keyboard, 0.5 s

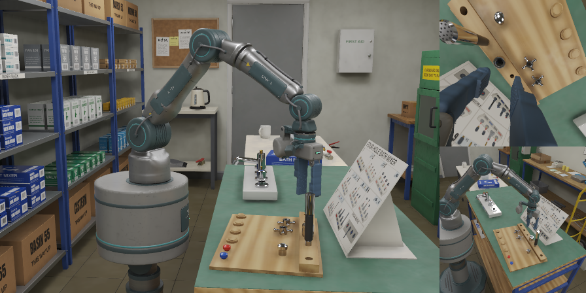R 246 371 1358, 0 100 1, -49 -1 87, 43. Base. Camera 528, 0 17 98, 100 0 0

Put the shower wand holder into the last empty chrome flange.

> d3 f25 s34
